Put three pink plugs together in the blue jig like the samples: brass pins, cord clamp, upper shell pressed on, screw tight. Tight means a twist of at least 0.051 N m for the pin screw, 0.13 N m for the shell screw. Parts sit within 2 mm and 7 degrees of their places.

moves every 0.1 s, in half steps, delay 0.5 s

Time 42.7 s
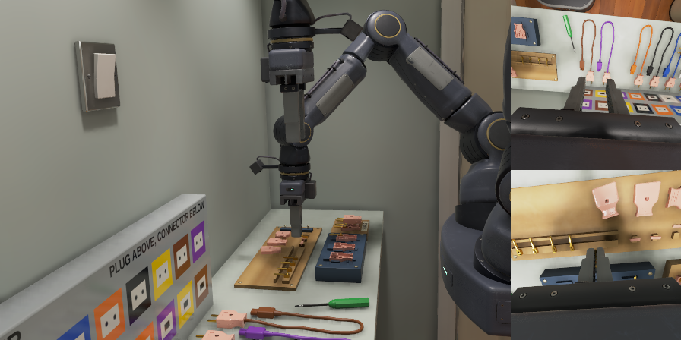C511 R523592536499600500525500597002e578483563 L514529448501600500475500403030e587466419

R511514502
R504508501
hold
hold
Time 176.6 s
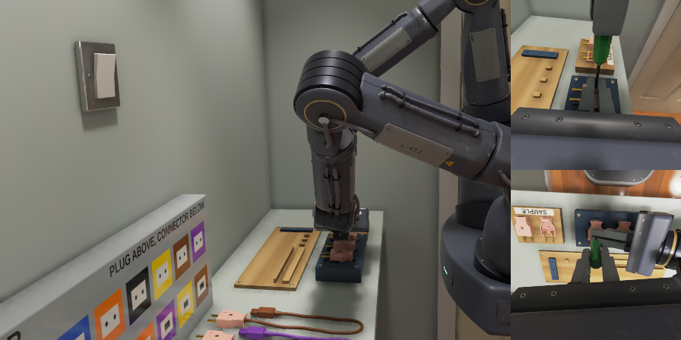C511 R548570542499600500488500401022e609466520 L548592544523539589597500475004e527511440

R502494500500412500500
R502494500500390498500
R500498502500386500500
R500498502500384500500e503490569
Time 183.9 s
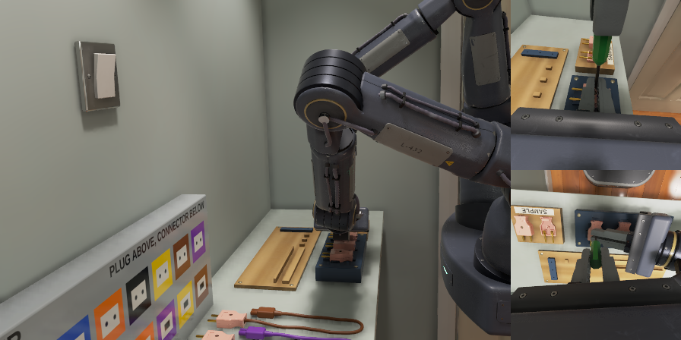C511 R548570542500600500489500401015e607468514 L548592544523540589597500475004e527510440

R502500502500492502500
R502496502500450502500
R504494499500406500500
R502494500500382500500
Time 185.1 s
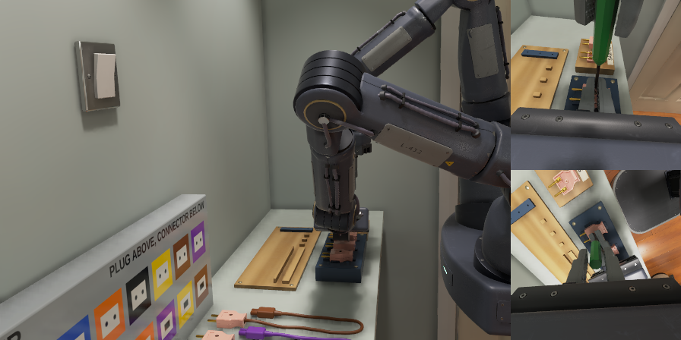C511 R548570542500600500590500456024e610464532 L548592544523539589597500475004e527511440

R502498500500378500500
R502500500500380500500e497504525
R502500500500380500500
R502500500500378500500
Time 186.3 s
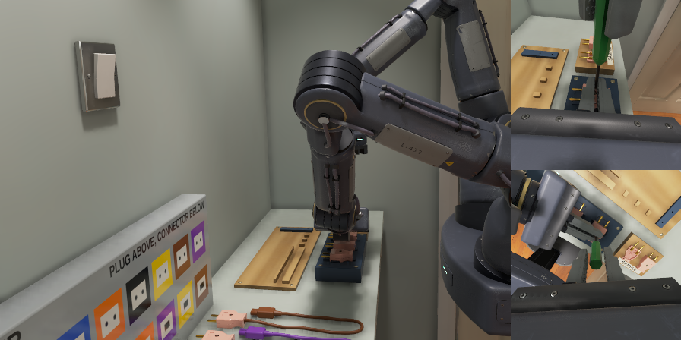C511 R548570542500600500439500579024e610465555 L548592544523539589597500475004e527511440

R502498500500378500500
R502500500500378500500
R504500499500376500500
R502500500500378500500
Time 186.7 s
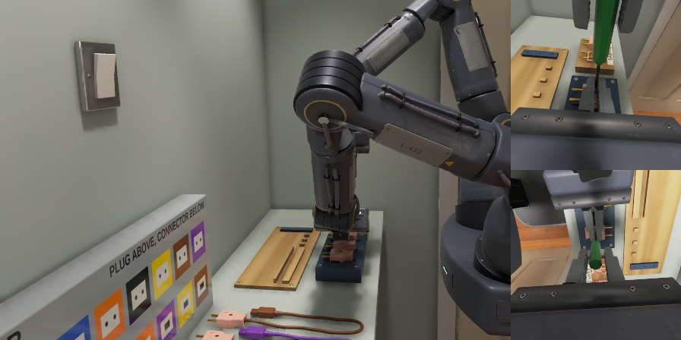C511 R548570542500600500400500503024e610466559 L548592544523539589597500475004e527511440

R502498500500384502476
R502498500500428502500
R502498500500470500500
hold
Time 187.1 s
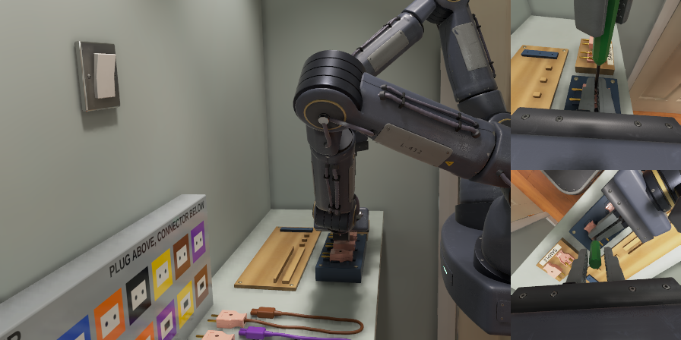C511 R548570542500600500435500424024e609467563 L548592544523539589597500475004e527511440

hold
R502500500
R502500500500510500500
R502502500500548500500
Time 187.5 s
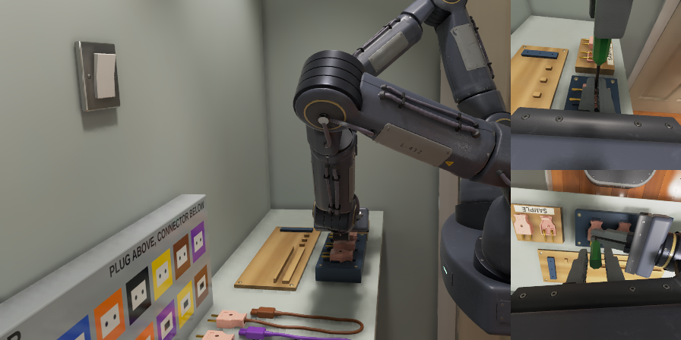C511 R548570542500600500496500400024e609468565 L548592544523539589597500475004e527511440

R502504500500592500500e498496482
R502506500500614500500
R502506500500618500500
R502506500500620500500 L502500498
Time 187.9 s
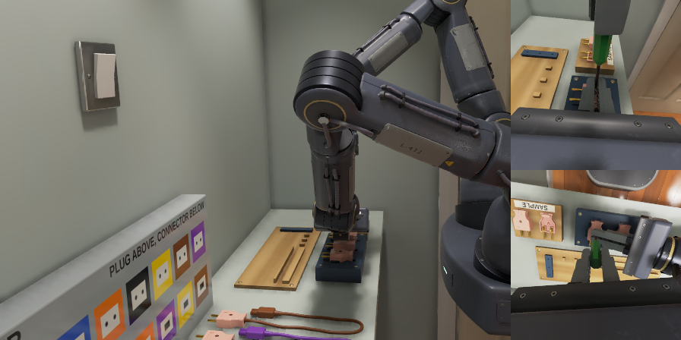C511 R548570542500600500496500400015e609468565 L548592544523539589597500475004e527511440

R502506500500618500500 L502498498
R502506500500618500500
R502506498500620500500
R502506498500620500500e496494474
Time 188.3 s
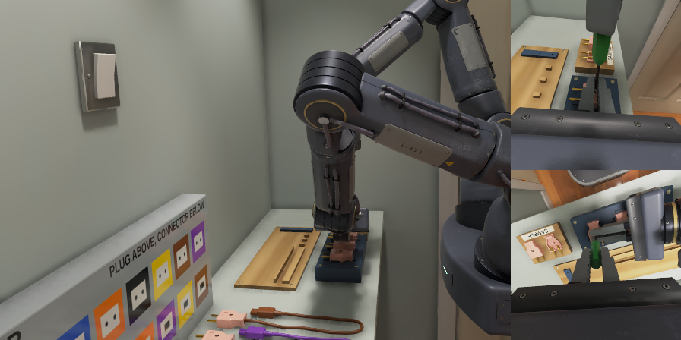C511 R548570542500600500437500423015e610467562 L548592544523539589597500475004e527511440

R502506500500620500500
R502506500500620500500
R502506500498622500500
R502506500498620500500
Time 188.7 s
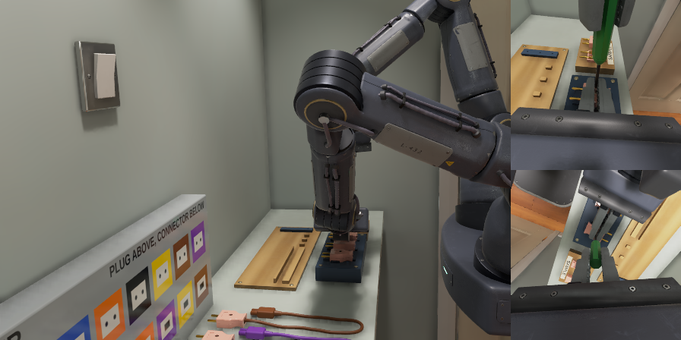C511 R548570542500600500400500497015e610466559 L548592544523540589597500475004e527510440

R502506498500618500500
R502506498500620500500
R502506498500620502500e498496466
R504506499500620502500
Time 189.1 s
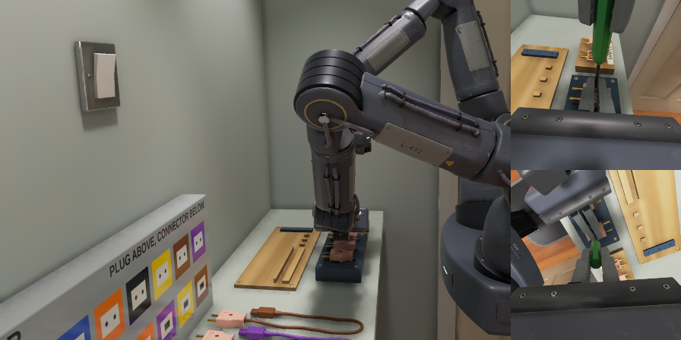C511 R548570542500600500433500574015e610465554 L548592544523540589597500475004e527510440

R502506500500618502500
R502506500498620500500 L502498500
R502506500498620500500
R502506500500622500500
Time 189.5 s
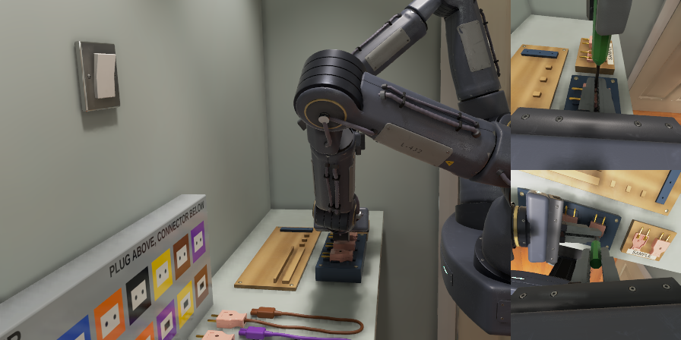C511 R548570542501600500512500599015e610464549 L548592544523540589597500475004e527510440

R502506498500620500500e494502446
R502506500500622502500
R502506500500620502500
R502506500500622502500
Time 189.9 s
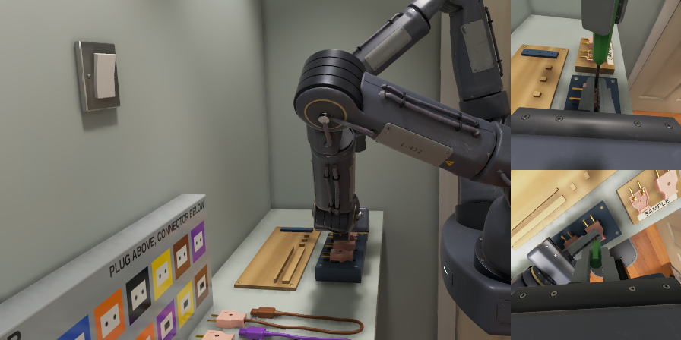C511 R548570542500600500583500556015e610464542 L548592544523540589597500475004e527510440

R502506498500620500500
R502506498500620500500
R502506500500618502500
R502506500500622502500
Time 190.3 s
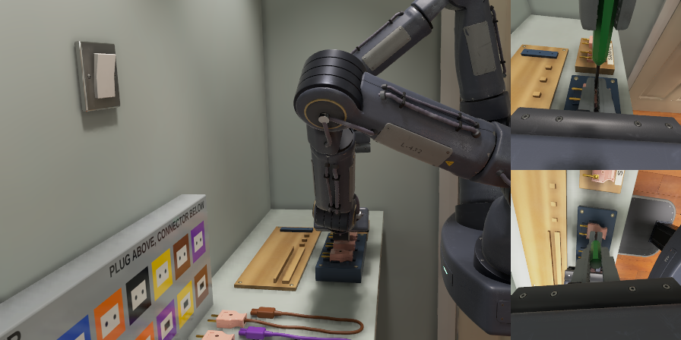C511 R548570542500600500596500473015e610464531 L548592544523540589597500475004e527510440

R502506500500614500500e481534416
R502504500502570500500
R502504498502530500500
hold
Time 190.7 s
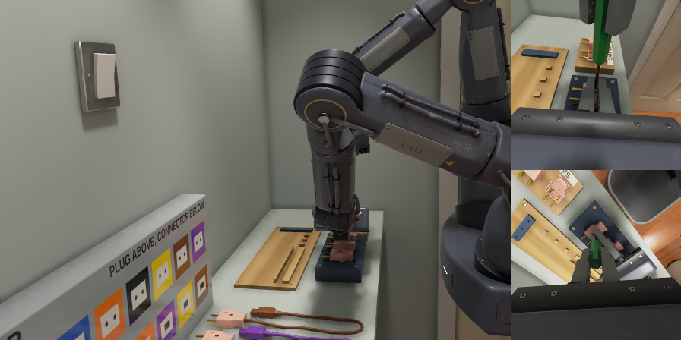C511 R548570542500600499544499410015e608467518 L548592544523540589597500475004e527510440

hold
R502506500500490502500
R502506500500482502510 L502500500
R502504500500488500509
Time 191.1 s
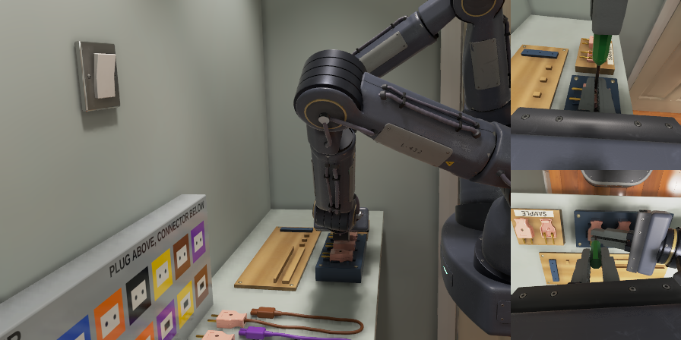C511 R548570542500600500482500402015e606472507 L548592544523540589597500475004e527510440

R502504502498496500500
hold
R504500499500490502500
R502496498500450502500
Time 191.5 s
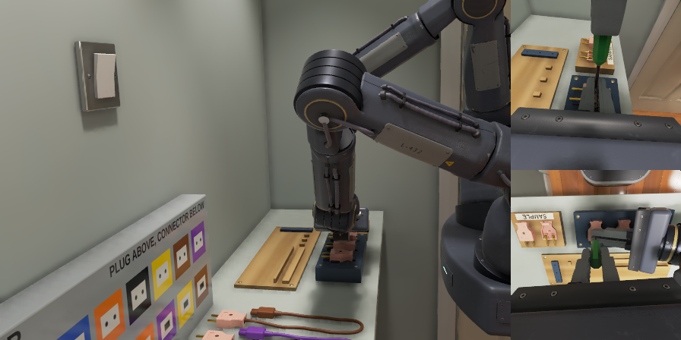C511 R548570542500600500485500401015e606471507 L548592544523540589597500475004e527511440

R502494500500406500500
R502494502500384500500
R502498502500376500500
R502500500500378500500
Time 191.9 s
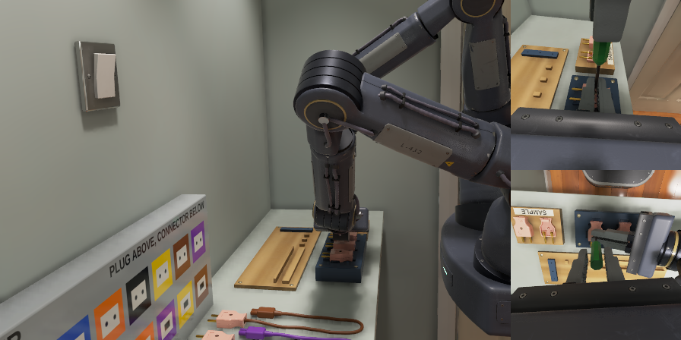C511 R548571542500600500489500401024e606471509 L548592544523540589597500475004e527510440

R500498500500378500500
R502498500500378500500
R502498500500378500500
R502500500500380500500
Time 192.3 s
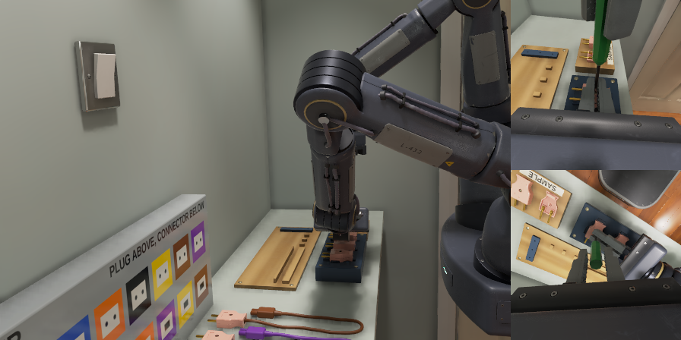C511 R548570542500600500554500416024e609466522 L548592544523540589597500475004e527510440

R502498500498378500500
R502498500498378500500
R502500500500380500500e499500533
R502500500500376502500
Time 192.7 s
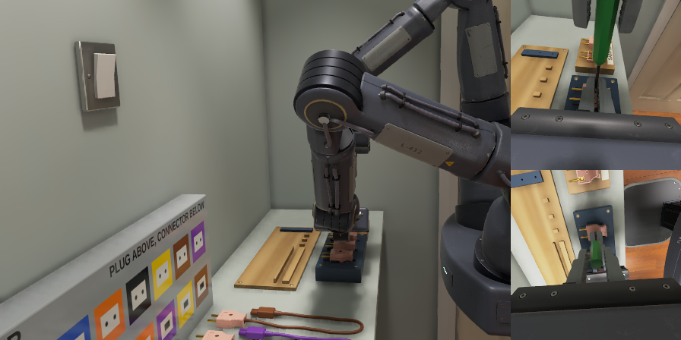C511 R548570542500600500599500490024e610464535 L548592544523540589597500475004e527510440

R502500500500376500500
R502498500500378500500
R502498500500380500500
R502498500500378502500
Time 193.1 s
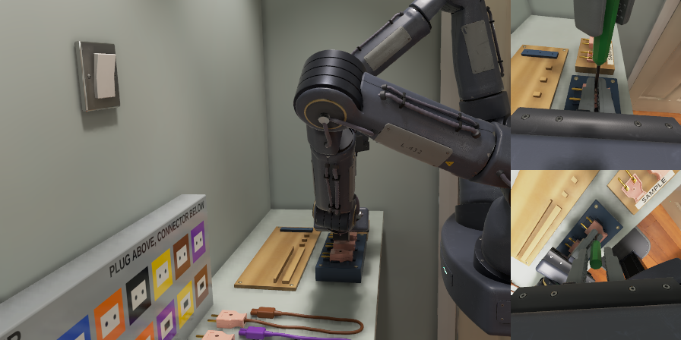C511 R548570542500600499571500571024e610464545 L548592544523540589597500475004e527510440

R502500500500378502500
R504500499500376500500e497504515
R502500500500376500500
R502498500500378500500
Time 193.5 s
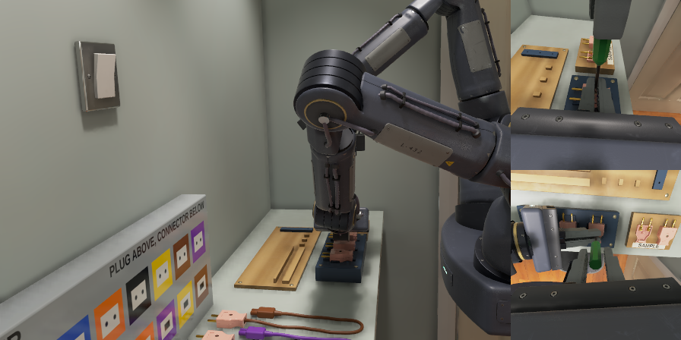C511 R548570542500600499488501599024e610465552 L548592544523540589597500475004e527510440

R502498500500376500500
R502498500500376502500
R502500500500378502500
R502500500500380500500
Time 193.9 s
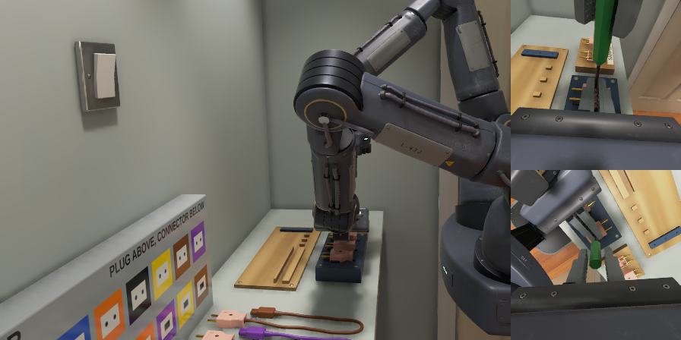C511 R548570542500600499415500553024e610465556 L548592544523540589597500475004e527510440

R502500500500376500500
R502498500500378502500
R502498500500384502476e498502509
R502498500500428500500
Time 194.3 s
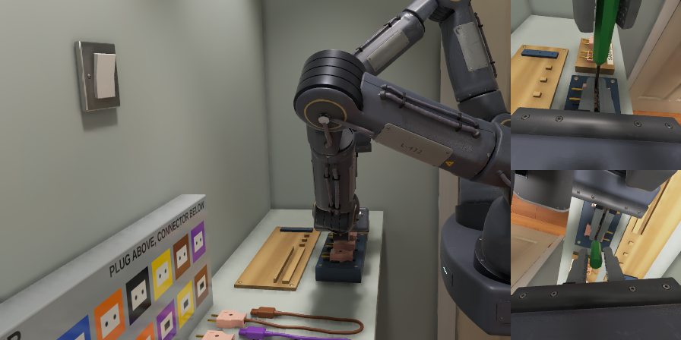C511 R548570542500600500406500467024e610466560 L548592544523540589597500475004e527510440

hold
R502500500500496500500
hold
hold
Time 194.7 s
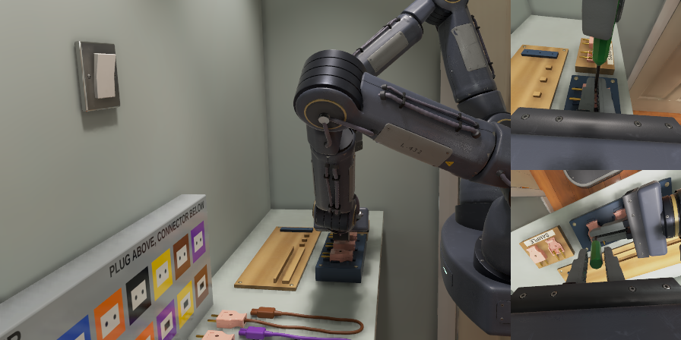C511 R548570542500600500467500406024e610467563 L548592544523540589597500475004e527510440

R502500500500508500500
R502502500500550500500
R502504500500596500500
R502506498500618500500
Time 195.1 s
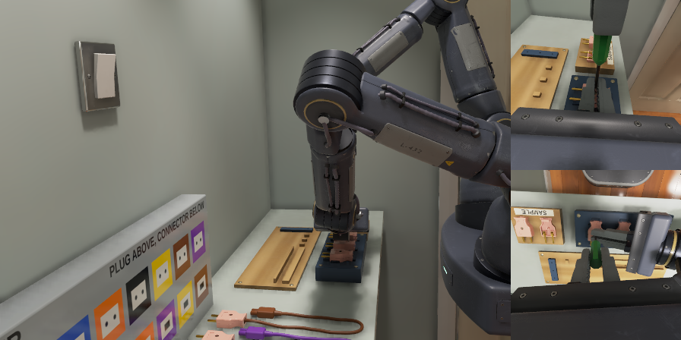C511 R548570542500600500488500401015e610467564 L548592544523540589597500475004e527510440

R502506498500624500500
R502506500500626500500
R502506500500628500500 L502498500
R502504500500624500500
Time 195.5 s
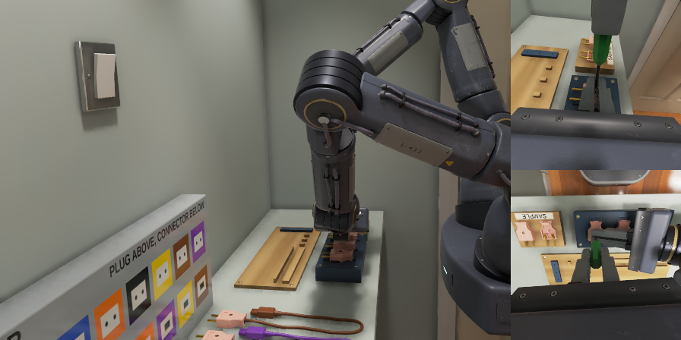C511 R548570542500600500465499406015e610467562 L548592544523540589597500475004e527511440

R502504500500624500500e498496474
R502506500500628500500
R502506498500626500500
R502506500500626500500
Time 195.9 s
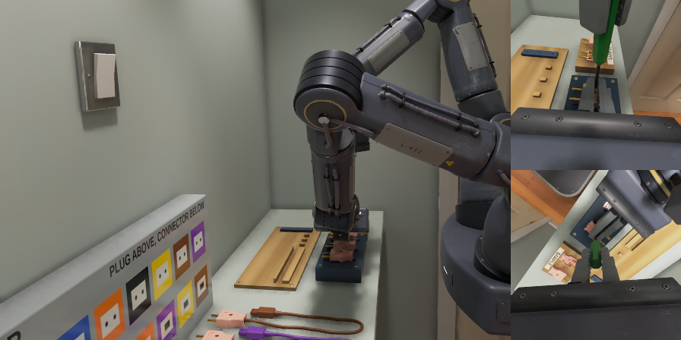C511 R548570542500600500405500469015e610466559 L548592544523540589597500475004e527511440

R502506500498624500500
R502506500498626500500
R502506498500626500500e497496466
R502506498500628500500
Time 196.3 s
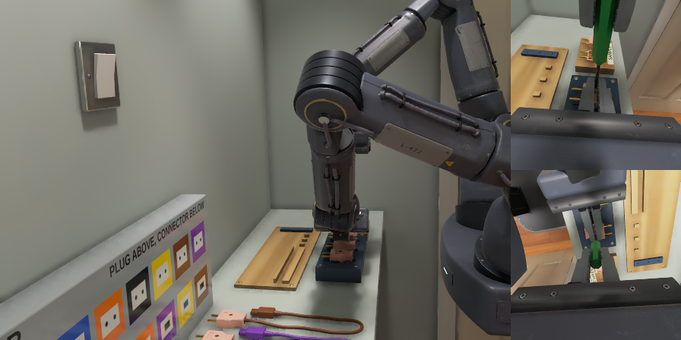C511 R548570542500600500416500554015e610465554 L548592544523540589597500475004e527511440

R502506498500626502500
R502506500500628502500
R502506500500626502500e496498456
R502506500500626500500
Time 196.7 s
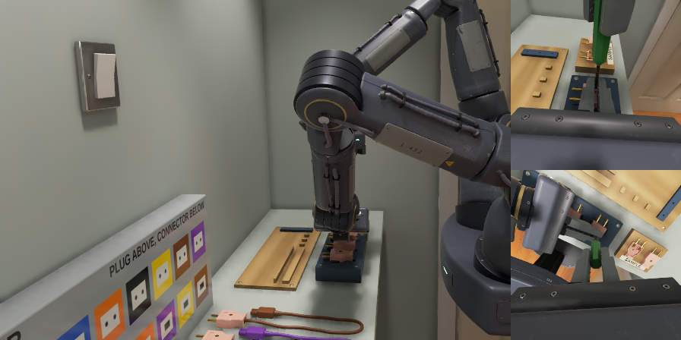C511 R548570542500600500490500599015e610464549 L549592544523540589597500475004e527510440

R502506500500622500500
R502506500500624502500
R502506500500624502500e494506438
R502506500500626502500
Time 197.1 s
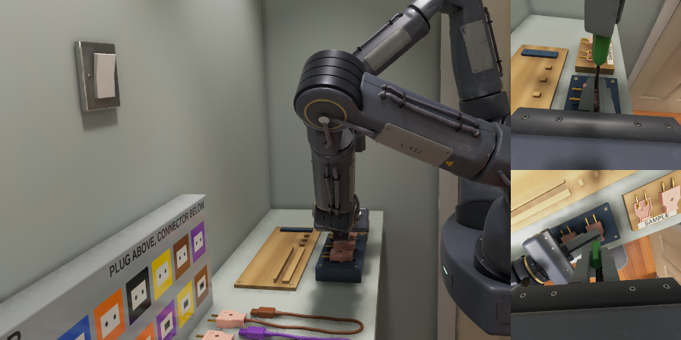C511 R548570542500600500572500569015e610464542 L548592544523540589597500475004e527510440

R502504500500626500500
R502506500500624500500
R502506500500626500500
R502506500502628500500
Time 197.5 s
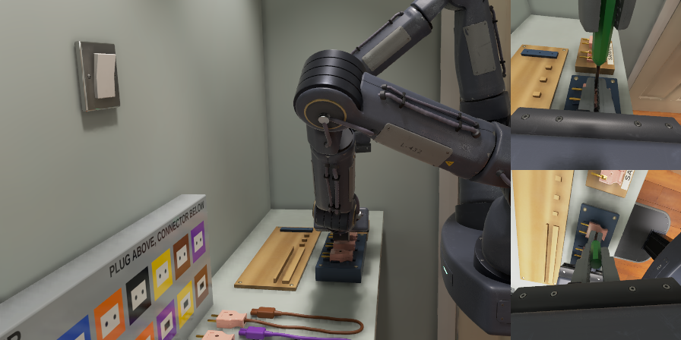C511 R548570542500600500599500488015e610464531 L549592544523540589597500475004e527510440

R502504500502620500500
R502504500502578502500
R502504500500530502500
R502504500
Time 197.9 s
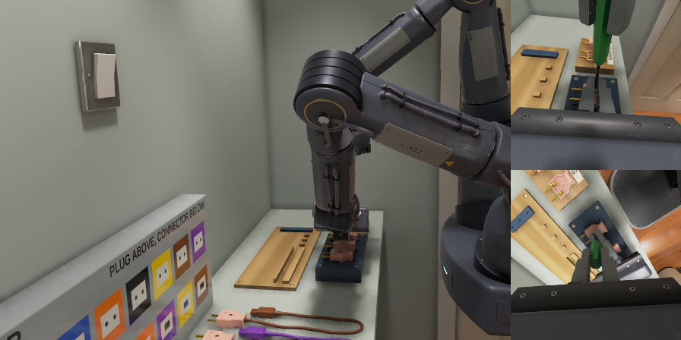C511 R548570542500600499553499415015e608467517 L548592544523540589597500475004e527510440

L502498500
R502504500500500500500
R502504500500492500500
R502504500500484500510 L502500500
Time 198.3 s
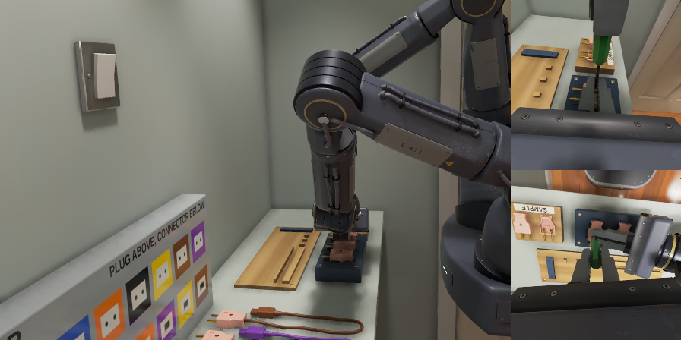C511 R548570542500600500488500401015e606471507 L548592544523540589597500475004e527510440

R502504500500486502509
hold
hold
R502502500500492500500
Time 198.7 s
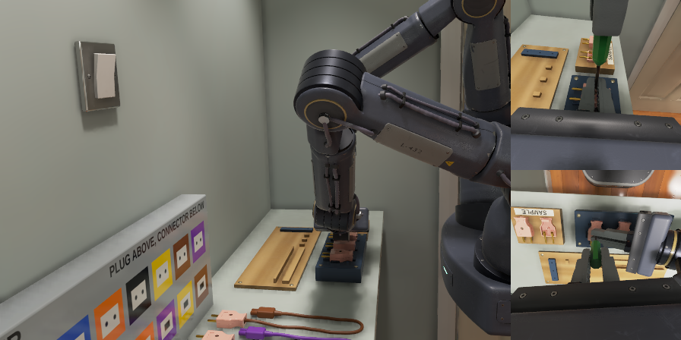C511 R548570542500600500490500401015e606471508 L548592544523540589597500475004e527510440

R502496500500450500500
R502494500500406500500
R502494502500384500500
R502498502500376500500
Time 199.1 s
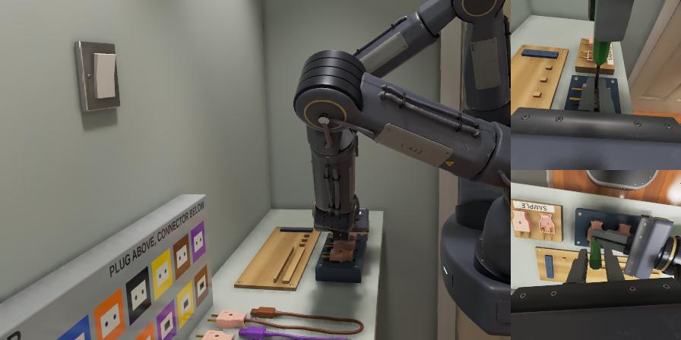C511 R548571542500600500496500400024e606471508 L548592544523540589597500475004e527511440

R502498500500376500500
R502498500500378500500
R502498500500378500500
R502500500498380500500
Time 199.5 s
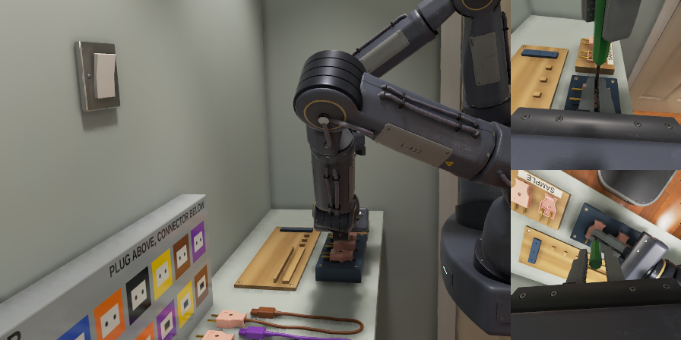C511 R548570542500600500550500413024e608467518 L548592544523540589597500475004e527511440

R502500500498378500500
R502498500500376500500
R502498500500376500500
R502498500500376500500
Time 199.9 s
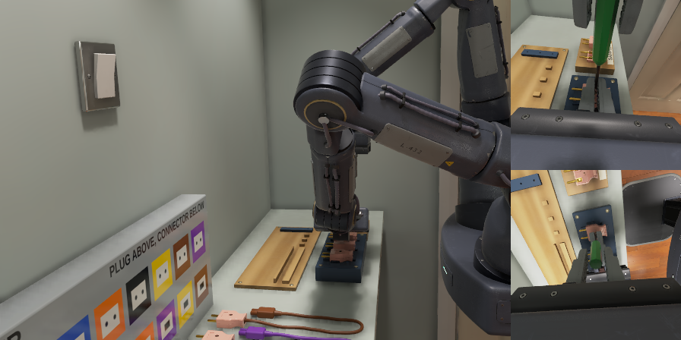C511 R548570542500600500599500486024e610464532 L548592544523540589597500475004e527511440

R502500500500380500500e498502527
R502500500500378502500
R502500500500378500500
R502498500500378500500
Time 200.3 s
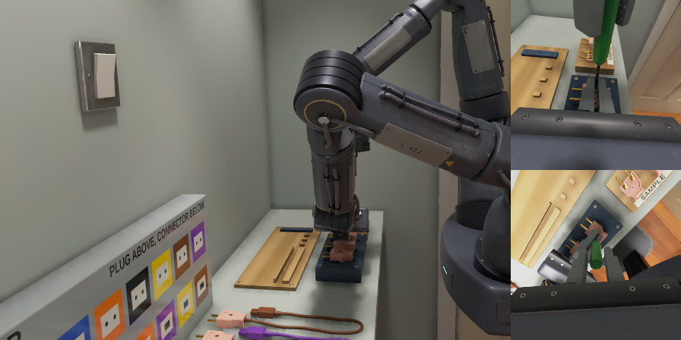C511 R548570542500600500573500569024e610464544 L548592544523540589597500475004e527511440

R502498500500378500500
R502498500500376500500
R502500500500378500500
R502500500500376502500
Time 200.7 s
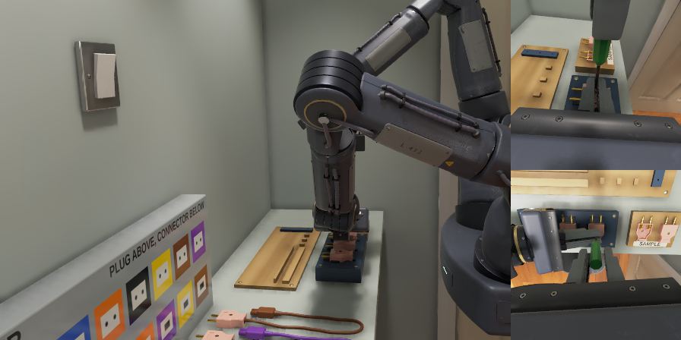C511 R548570542500600500493500600024e610464550 L548592544523540589597500475004e527511440

R504500499500376502500e499502515
R502498500500380500500
R502498500500376500500
R502500500500378500500
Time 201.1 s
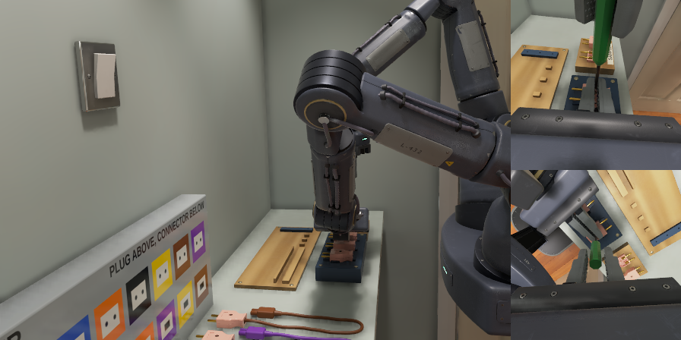C511 R548570542500600500418500557024e610465556 L548592544523540589597500475004e527511440

R502500500500380500500
R502498498500378502500
R502498500500378502500
R502498500500386500476
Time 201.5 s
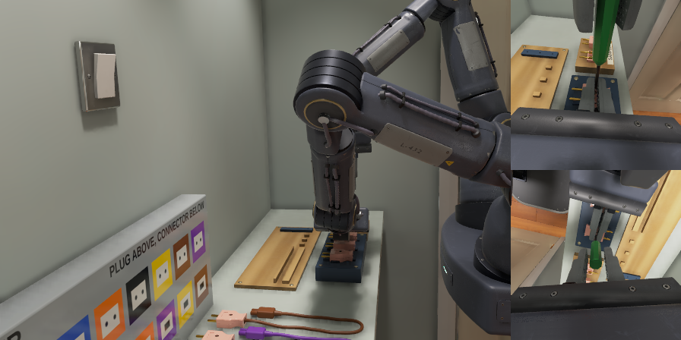C511 R548570542500600500405500470024e610466559 L548592544523540589597500475004e527511440

R502500500500430500500
R502500500500472500500
hold
R502500500500508500500
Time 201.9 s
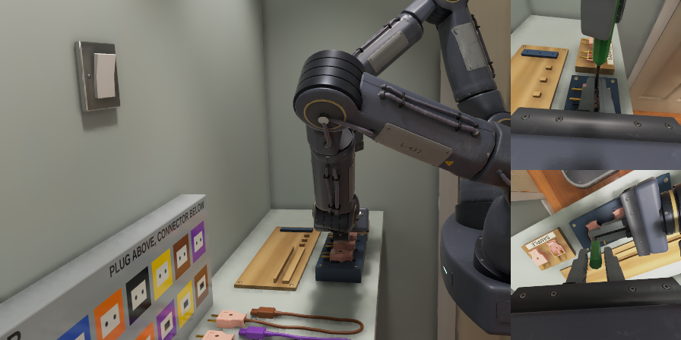C511 R548570542500600500463500407024e610467563 L548592544523540589597500475004e527511440

R502502500500548500500e499498486
R502504500500592500500
R502504500500614500500
R502504500500618500500
